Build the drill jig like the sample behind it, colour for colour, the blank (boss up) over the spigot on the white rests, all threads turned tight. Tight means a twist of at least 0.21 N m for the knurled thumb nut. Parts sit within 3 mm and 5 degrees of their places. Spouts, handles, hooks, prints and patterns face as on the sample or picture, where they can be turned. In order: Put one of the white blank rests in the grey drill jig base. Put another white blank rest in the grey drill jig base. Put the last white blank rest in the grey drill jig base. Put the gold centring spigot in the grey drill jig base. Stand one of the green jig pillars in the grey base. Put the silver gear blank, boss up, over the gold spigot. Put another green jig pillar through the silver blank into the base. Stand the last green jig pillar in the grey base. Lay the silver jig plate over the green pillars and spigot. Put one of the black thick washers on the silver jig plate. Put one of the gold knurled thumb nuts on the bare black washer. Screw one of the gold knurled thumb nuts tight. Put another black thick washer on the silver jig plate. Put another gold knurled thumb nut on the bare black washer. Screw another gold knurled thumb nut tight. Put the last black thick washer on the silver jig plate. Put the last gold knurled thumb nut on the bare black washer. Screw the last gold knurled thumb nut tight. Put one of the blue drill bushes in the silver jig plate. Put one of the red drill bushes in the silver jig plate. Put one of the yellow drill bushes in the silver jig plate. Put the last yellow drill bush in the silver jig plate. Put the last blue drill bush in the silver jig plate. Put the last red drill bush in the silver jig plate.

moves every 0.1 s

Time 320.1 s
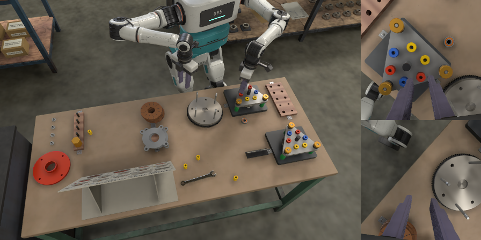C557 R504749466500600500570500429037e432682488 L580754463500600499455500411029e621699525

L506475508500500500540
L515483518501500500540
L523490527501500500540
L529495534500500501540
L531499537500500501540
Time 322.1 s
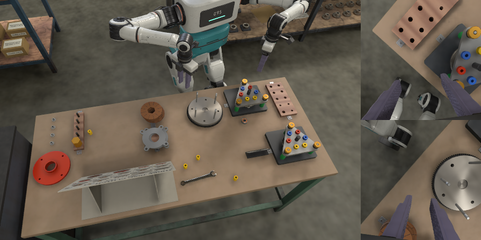C557 R504749466500600500570500429037e432682488 L608747498500600500455500411080e655695555

hold
hold
hold
hold
hold
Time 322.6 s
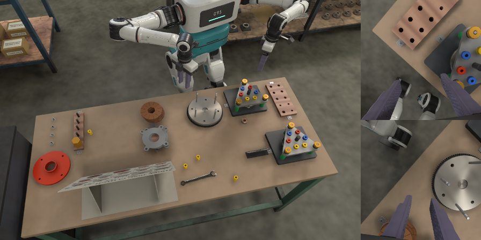C557 R504749466500600500570500429037e432682488 L608747498500600500455500411080e655695555

done
